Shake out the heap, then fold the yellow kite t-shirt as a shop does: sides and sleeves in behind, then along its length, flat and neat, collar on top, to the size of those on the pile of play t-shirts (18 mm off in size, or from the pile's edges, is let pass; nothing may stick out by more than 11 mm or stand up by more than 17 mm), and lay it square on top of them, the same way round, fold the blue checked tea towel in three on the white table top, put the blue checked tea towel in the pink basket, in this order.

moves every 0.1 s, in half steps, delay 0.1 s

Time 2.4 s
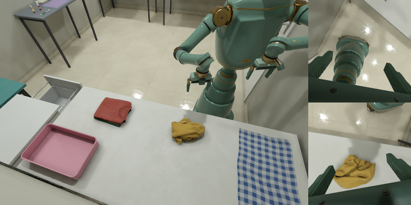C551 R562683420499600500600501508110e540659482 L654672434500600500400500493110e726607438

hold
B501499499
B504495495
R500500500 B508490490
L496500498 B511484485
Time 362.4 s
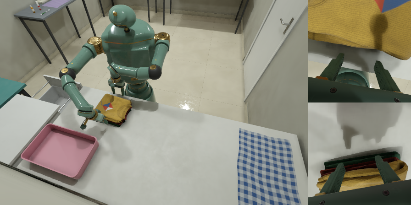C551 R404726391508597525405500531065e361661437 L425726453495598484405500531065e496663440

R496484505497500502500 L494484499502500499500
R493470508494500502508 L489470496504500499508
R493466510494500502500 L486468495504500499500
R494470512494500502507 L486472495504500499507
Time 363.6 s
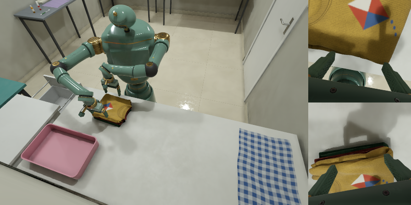C551 R402718401503600509405500531100e347653444 L416717446498600494405500531100e490659442

R503502510 L495502494
R501508504 L498506497
R500514503 L499514498
R500518503 L500520500
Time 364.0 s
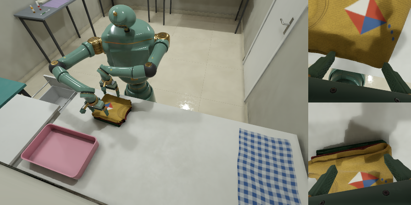C551 R402719403502600507405500531100e346654445 L415719444498600495405500531100e489660442

R501522502 L501524502e498524501
R501526502 L500526500
R501528502 L500526500
R501526502 L501526502
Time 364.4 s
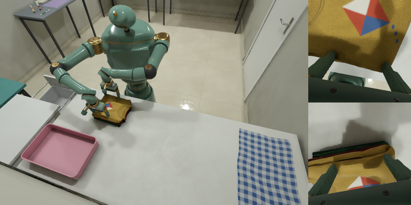C551 R402724403502600507405500531100e346658445 L415724444498600495405500531100e489665443

R501524502 L501526502
R501522502 L500524500
R501518502 L500516500
R498514501 L500516500
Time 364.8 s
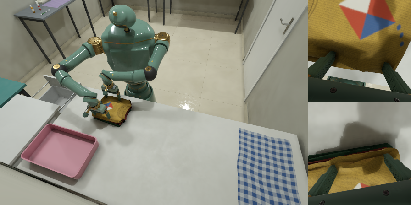C551 R402728403502600507405500532100e347660445 L415728444498600495405499531100e489667443

R500516500
hold
hold
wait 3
R498498501 L502498499
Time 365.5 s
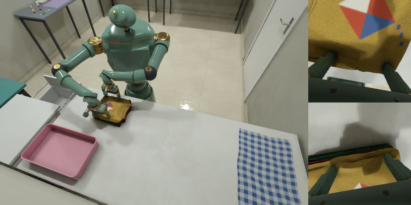C551 R402728403502600507405500531100e347660445 L415728444497600495405499531100e489667443

R498482501 L502484499
R500472500 L500474500
R501466502 L500466503
R501468502 L501468504
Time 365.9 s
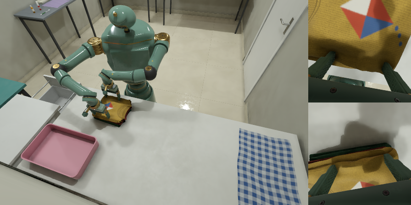C551 R402724403502600507405500531100e346657445 L415724444498600495405499531100e489664442

R498474501 L501472502
R499480498 L500480500
R499484498500500500495 L501484502499500498495
R501490494504500499500 L504488505497500500500
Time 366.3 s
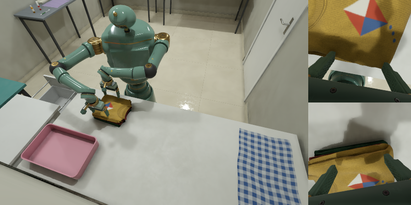C551 R402719403502600507405500531100e346655445 L415719444498600495405500531100e489660442

R501492492510500497495 L507490510494500502490
R503494480512500496500 L512492516494500502500
R501496472512500496495 L517494522494500502495e515496496
R501496467512500496500 L520496527492500503500e516496495
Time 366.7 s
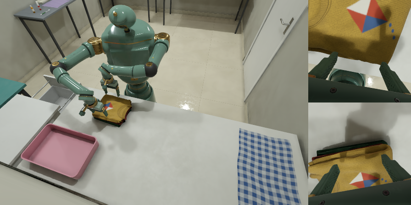C551 R402718400504599514405500531085e350655442 L417717447497600491405500531085e491658441

R502496466509500496500 L521498529494500502500e516494495
R502498479 L514498519496500501500
R500500493 L505498506
R498500501500500500500
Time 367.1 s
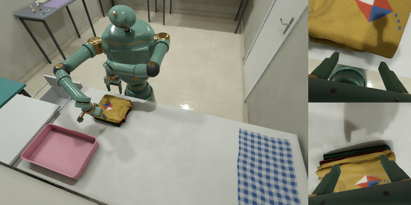C551 R402717394507598520405500531085e354655440 L421716451495599487405500531085e493657441

R500500500
hold
hold
R504520495501500502503 L508520507500500500503
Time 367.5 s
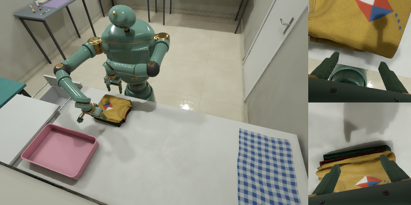C551 R402717394507598520405500531085e355656440 L421717451496599487405500531085e493657441

R509540488503500500496 L516542511498500501496
R510548487e524522489 L516548508
R508540491502500499500 L514542505497500500500
R508534494502500499500 L512536506497500500500
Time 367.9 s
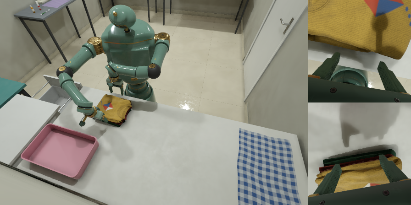C551 R404725392507597522405500531081e359660438 L423725453495599486405500531081e496663441

R506528495503500498497 L510528503498500501497
R506520498 L506520501498500501500
R503512500502500499500 L504512499
R504504505504500499500 L500504497497500500500
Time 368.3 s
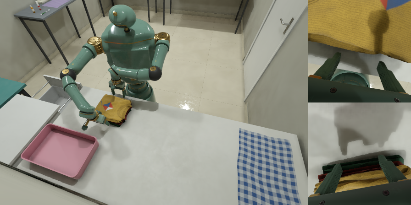C551 R405731391508597524405500531078e362663437 L425730453495599484405500531078e497666441

R504500509504500499500 L498500494
R504498512504500499500 L497498490
R504498515504500499500 L496498488
R504496515504500499500 L496496488497500502500
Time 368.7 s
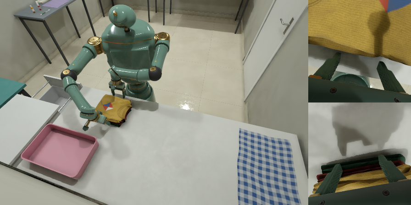C551 R406731393509596527405500531078e362664437 L425730451495598483405500531078e497666441

R504494515506500498500 L496496488494500502500
R505492514506500498500 L497494490492500503500e500504500
R504492512506500498500 L496494491492500503500
R504494512506500498500 L496494491492500503500
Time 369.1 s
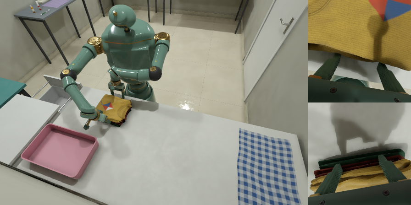C551 R407730396510594532405500531078e362663437 L424730448493597479405500531078e497666441

R504494512506500498500 L496494491492500503500
R504494515506500498500 L497496492494500502500
R504494515 L497496492494500502500
R504494515504500499500 L497496492494500502500
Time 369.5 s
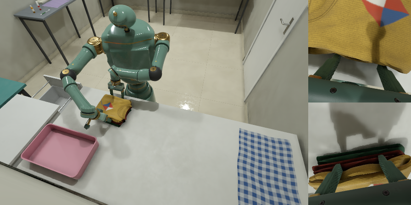C551 R407729398511593535405500531078e361663437 L423729446491596475405500531078e497666441

R505494514506500498500 L497496492494500502500
R505496514 L498496491494500502500
R504498512504500499500 L498496491494500502500
R503496510504500499500 L498498494494500502500
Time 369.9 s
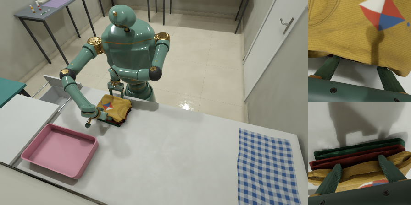C551 R408728401512592538405500531078e361663437 L422728444490595471405500531078e497665441

R503498508504500499500 L499498498496500501500
R501498504 L500498500497500500500
R500498503502500499500
hold
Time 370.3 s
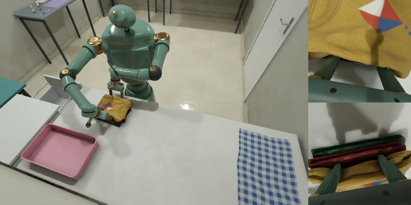C551 R409728402513591540405499531078e361663437 L422728444490594468405500531078e497665441

R500500500
hold
hold
hold
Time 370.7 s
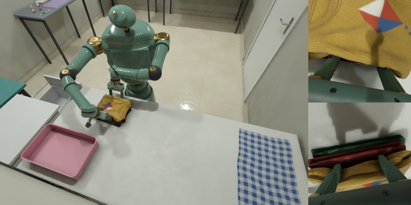C551 R409728402513591540405500531078e361663437 L422728444490594468405500531078e497665441

hold
R499498496496500501500 L502498506503500500500
R497496490494500502500 L503498510506500498500
R495496486492500503500 L504498515508500497500
R495496484492500503500 L505496516506500498500
R494494482491500502500 L506496518506500498500
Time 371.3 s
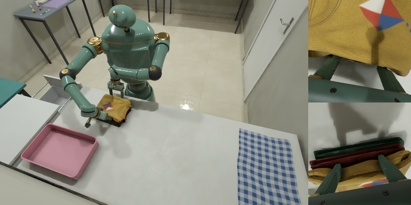C551 R408728399511592536405500531078e361662437 L423728446491596472405500531078e497664441

R493494480491500502500 L506496518508500497500
R493494480492500503500 L505496521508500497500
R495494479492500503500 L507496520508500497500
R496494481494500502500 L507496520509500498500
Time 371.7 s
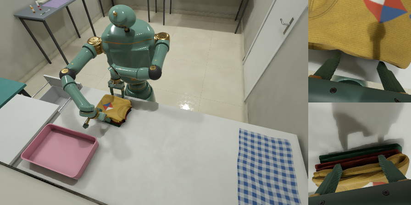C551 R406727395510595531405500531078e362662437 L424727450493597477405500531078e497663440

R494494482494500502500 L506496518509500498500
R494496485491500502500 L504498515506500498500
R496496488491500502500e497490500 L504498512506500498500
hold
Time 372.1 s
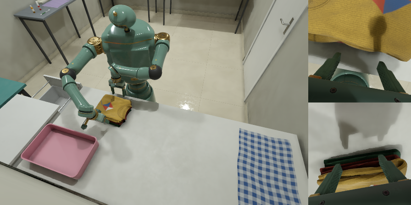C551 R405726391509596526405500531078e362661437 L425726453494598482405500531078e497663440

R500498500498500501500 L501498502502500499500
hold
hold
R498488504498500501494 L502488499500500500494
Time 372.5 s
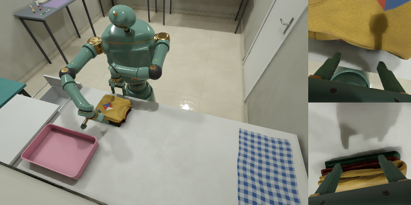C551 R405726391508597525405500531078e362660437 L425726454495599484405500531078e497662440

R495478506496500501488 L504474495503500500488
R492470509496500501500 L504466492
R493468510496500501494 L503462490503500498494e506482498
R493470510496500501500 L503464490503500498500
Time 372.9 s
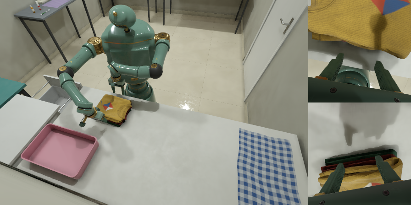C551 R404721392507597522405500531060e358657438 L426721452495599485405500531060e498658440

R494474509497500502500 L502472493
R496484505 L503484498502500499500
hold
L500498500
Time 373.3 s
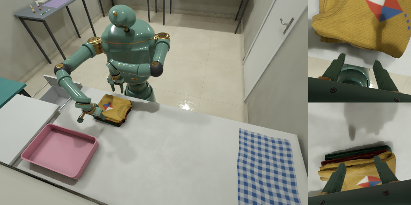C551 R403717393506598520405500531060e356655439 L427716451496599487405500532060e499656440

hold
R500498503500500500490 L497500500500500500490
R500498513496500501500 L485500494503500500500
R499500523491500502482 L470500487504500499490
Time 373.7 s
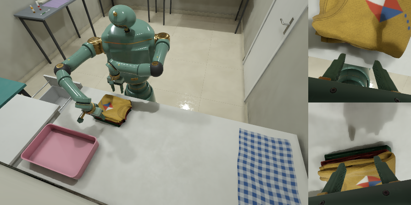C551 R403717394506598520405500531050e355654440 L426716450496599487405500532050e498656440

R500500527491500502500 L465502486
R500500527492500503490 L469502485503500498490
R501500522492500503500 L479502488504500499500
R502500516492500503500 L484504489503500500500
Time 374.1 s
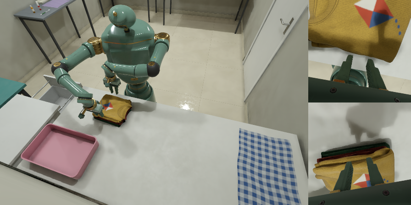C551 R403717399504599513405500531030e350654443 L419716447498600491405501531030e492658441

R503504510 L490508493
R502508509 L496510495500500500500
R500512507500500500500 L499514496
R502516506 L499518496
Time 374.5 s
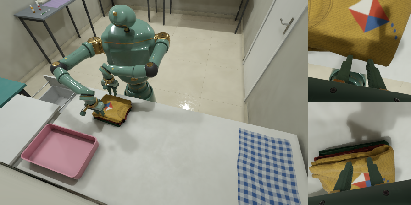C551 R403718401503599510405500531030e348655443 L417718445497600492405500531030e491660441

R502522506 L498520497
R502524506 L498522497
R501524504 L500524497
R501522504 L500522497
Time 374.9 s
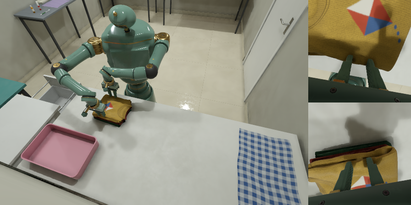C551 R403723402503599510405500531030e348657443 L417723444497600492405500531030e491663442

R502520503 L499520498
R502518503 L499518498
R501514504 L500514500
R501508502 L500508500
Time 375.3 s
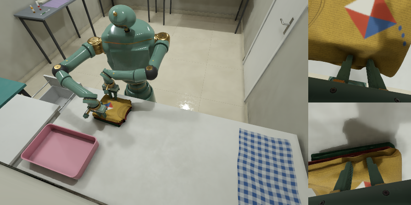C551 R404728403503599510405499531030e349660443 L417727444497600492405500531030e490666442

R500504500
L500504500
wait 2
R500498500 L501500502
R500492500 L501494502e500504500
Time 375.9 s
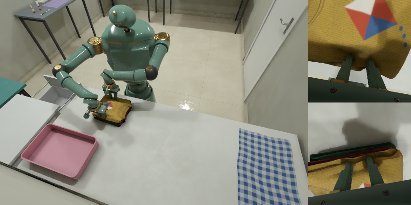C551 R404728403503599510405499531030e349660443 L417728444497600491405500531030e491666442

R500484500 L498484501
R500476500 L500476503
R500470500 L500472503
R499470498e498478501 L501472502
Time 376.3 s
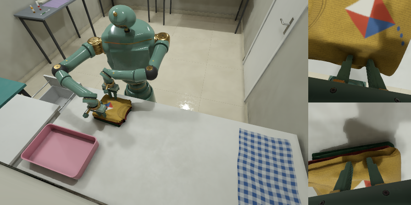C551 R404724402503599510405500531030e348657443 L417724444497600492405500531030e491663442

R499474498 L502472503
R499478498500500500505 L502476506500500500505
R498482494503500498500 L503482508498500501500
R499488488508500497510 L508486511497500502506
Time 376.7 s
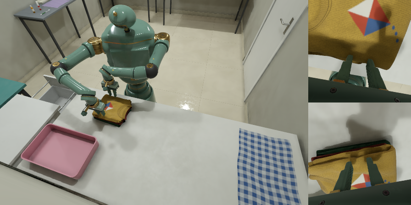C551 R403719402503599510405500531035e348654443 L417719445497600491405500532035e491660441

R500490480509500498500 L515488516496500501500
R500490473509500498505 L519490523496500501505
R499492468508500497500 L521492529496500501500
R498496467508500497500 L523494531
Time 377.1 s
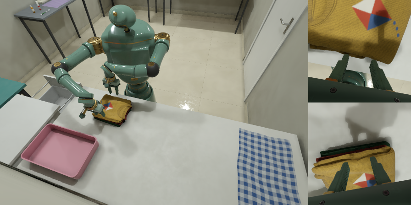C551 R403717397505598517405500531045e353654440 L421716449496599488405500532045e494657441

R497498480 L514496519
L506498508500500500500
R500498500500500500500
hold
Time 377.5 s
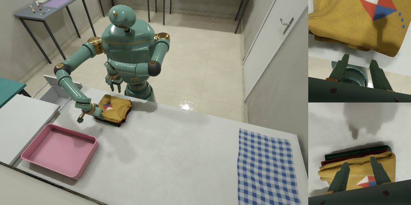C551 R403717393507598520405500531045e356655439 L423716452495599487405500532045e496655440

hold
R501496502498510501503 L515484494503506498503
R504494502495520504497 L530468487505512496496
R507492502496524505500 L540464483508516497500e542490493
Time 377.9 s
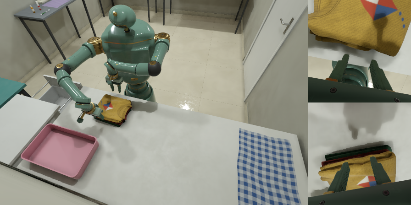C551 R403716393507598519407500536046e355654440 L425714451496599488406500534047e499653440

R507490502496522505500 L541468482508516497500e544496495
R506488501495522504500 L543476478506516495500
R507488502497522502500 L545484477506516495497
R505488504498524504500 L549494476505520496507
